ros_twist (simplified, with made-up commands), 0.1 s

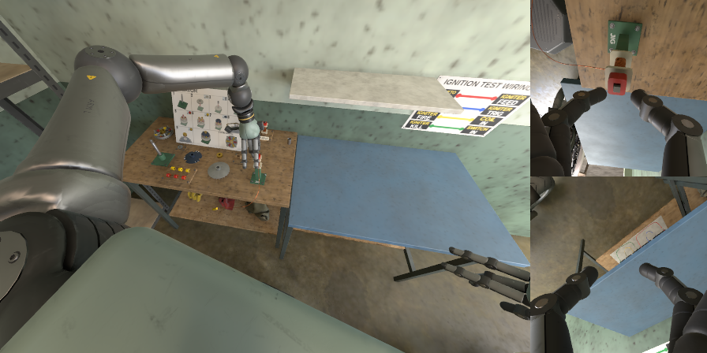R 349 -420 1052, 20 9 -98, 35 92 15, 46, tips 0 -32 145, 23 103 129, 0 31 147, -23 103 129. L 599 268 1005, -2 -22 -97, 98 21 -6, 26, tips 0 23 145, 23 -102 130, 0 -21 146, -23 -99 132. Base. Head 23 52. Camera 124 29 1518, 56 24 -79, 39 -92 0

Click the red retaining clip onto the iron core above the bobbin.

right_twist: {linear: {x: 0.000, y: 0.000, z: 0.000}, angular: {x: 0.00, y: 0.00, z: 0.00}}
right_gripper: {position: 0.046}
right_thumb: {thumb_x: 0.000, thumb_y: 0.000, thumb_z: 0.000}
right_index: {index_x: 0.000, index_y: 0.000, index_z: 0.000}
right_middle: {middle_x: 0.000, middle_y: 0.000, middle_z: 0.000}
right_ring: {ring_x: 0.000, ring_y: 0.000, ring_z: 0.000}
left_twist: {linear: {x: -0.003, y: 0.000, z: -0.007}, angular: {x: 0.00, y: 0.00, z: 0.00}}
left_gripper: {position: 0.026}
left_thumb: {thumb_x: 0.000, thumb_y: 0.000, thumb_z: 0.000}
left_index: {index_x: 0.000, index_y: -0.012, index_z: -0.011}
left_middle: {middle_x: 0.000, middle_y: 0.000, middle_z: 0.000}
left_ring: {ring_x: 0.000, ring_y: -0.012, ring_z: -0.011}
cmd_vel: {linear: {x: 0.000, y: 0.000}, angular: {z: 0.00}}
head: {pan: 0.00, tilt: 0.00}
